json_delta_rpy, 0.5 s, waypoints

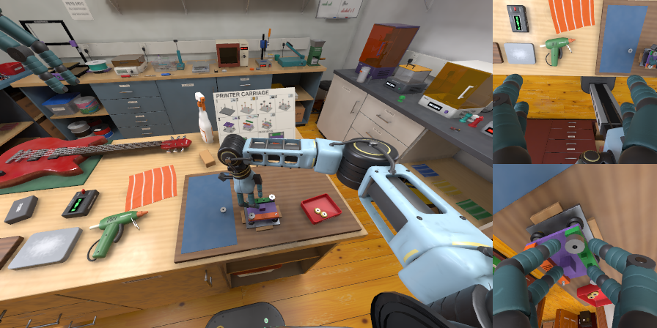R 442 -93 952, -13 -26 -96, 89 -45 0, 29, tips 19 -23 131, 19 22 131, -19 23 131, -19 -22 131. L 476 305 1351, 0 0 -100, 0 -100 0, 112, tips 19 66 131, 19 -66 131, -19 -66 131, -19 66 131. Base. Head -10 45. Camera 134 -13 1449, 69 -12 -71, -17 -98 0

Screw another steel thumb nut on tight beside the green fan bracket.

{"right": {"position": {"x": 1.3, "y": -1.0, "z": 0.2}, "rotation": {"roll": -0.1, "pitch": 0.1, "yaw": 3.3}, "thumb": {"thumb_x": 0.0, "thumb_y": -0.4, "thumb_z": 0.0}, "index": {"index_x": 0.0, "index_y": -0.3, "index_z": -0.1}, "middle": {"middle_x": 0.0, "middle_y": 0.2, "middle_z": 0.1}, "ring": {"ring_x": 0.0, "ring_y": -0.2, "ring_z": 0.1}}, "left": {"position": {"x": 0.1, "y": -0.3, "z": 0.1}, "rotation": {"roll": 0.0, "pitch": -0.1, "yaw": 0.0}}}
